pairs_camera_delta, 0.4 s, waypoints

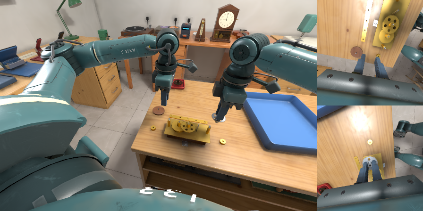R 205 29 431, 0 75 66, -25 64 -73, 12. L 25 -23 502, 0 75 66, -24 64 -73, 28. Base. Head 38 42. Camera 446, 0 -75 -67

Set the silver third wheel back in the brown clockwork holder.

R: position x=-54 y=+2 z=+12 rotation rx=+0.1 ry=-0.1 rz=+0.1 grip=-5 | L: position x=-36 y=-19 z=+20 rotation rx=+0.1 ry=-0.1 rz=+0.1 | base forward=+0 left=+0 turn_left=+0.0 | head pan=-0.1 tilt=+0.0
